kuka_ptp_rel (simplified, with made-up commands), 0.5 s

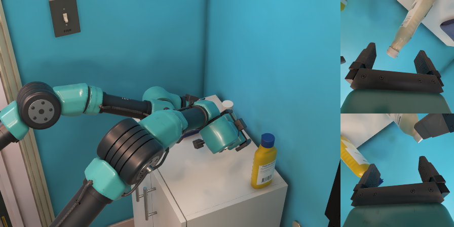R joints 4 35 85 16 5 1, 801 -356 208, 82 16 -55, 22 79 56, 94. L joints -30 68 59 -12 1 19, 856 -223 164, 68 -58 -45, 43 81 -39, 94. Camera -256 -881 1261, 62 45 -65, 58 -81 -1

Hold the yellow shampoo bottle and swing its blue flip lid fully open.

R: PTP_REL {A1 1.07, A2 -2.52, A3 13.03, A4 -1.62, A5 -21.92, A6 -10.40}
L: PTP_REL {A1 -2.12, A2 -7.88, A3 3.55, A4 18.54, A5 14.90, A6 -0.84}
